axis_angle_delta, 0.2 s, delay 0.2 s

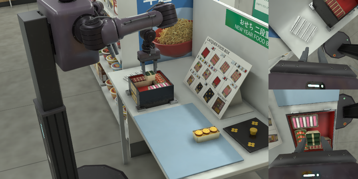R 436 -2 164, 0 -1 -100, -98 18 0, 52. L 374 290 177, 19 -27 -95, -82 -57 0, 31. Base. Camera -360 -1399 980, 39 78 -50, 88 -48 -6

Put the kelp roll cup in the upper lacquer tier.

right position: 0.2 0.3 -0.4; rotation: 0.54 -0.84 0.01 0.3; gripper: 5.1
left position: 0.0 -0.1 0.0; rotation: 0.88 0.23 -0.43 0.1
base: 0.0 0.0 0.0
